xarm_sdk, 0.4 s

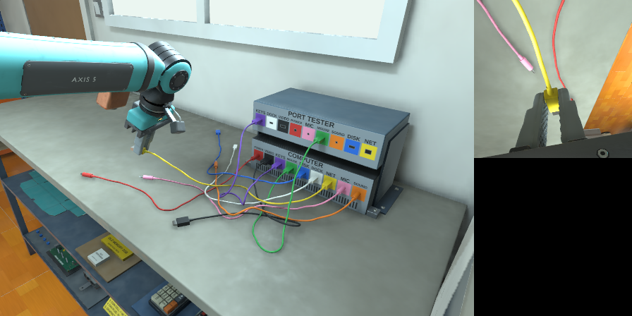R 482 138 127, -10 42 -90, -97 -24 0, 14. Base. Camera 99 -491 465, 68 57 -46, 65 -76 1
arm.set_servo_cartesian([482.4, 138.0, 126.9, -179.9, 25.4, -75.9])
arm.set_gripper_position(106)
base.move(0.0, 0.0, 0.0)

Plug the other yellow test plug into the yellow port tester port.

arm.set_servo_cartesian([484.9, 2.8, 170.4, -180.1, 25.1, -102.1])
arm.set_gripper_position(0)
base.move(0.0, 0.1, 0.0)
